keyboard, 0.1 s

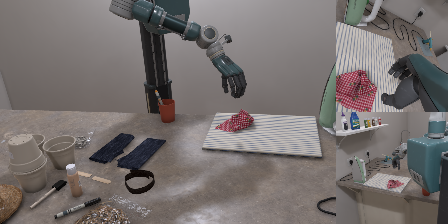R 198 479 1196, 0 100 1, 68 1 -74, 46, tips 15 16 125, 21 77 125, 4 78 126, -13 78 121, -28 79 110. Camera 1558, -4 41 91, 100 10 0

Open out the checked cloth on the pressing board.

> f2 w1 e1 x3 thumb 0 3 0 index 0 -3 0 middle 0 -3 0 ring 0 -2 0 little 0 -2 0
